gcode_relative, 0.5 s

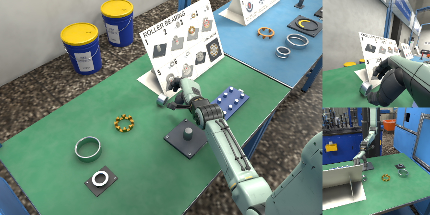R 609 -194 84, 61 11 -78, 57 -75 33, 53, tips 20 20 149, 31 92 150, 8 93 150, -13 49 79. Camera 108 288 818, 50 -43 -76, -64 -77 1

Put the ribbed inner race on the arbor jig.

G91 G1 X1.6 Y1.3 Z-5.3 A3.9 B-3.5 C-8.7 S53.4
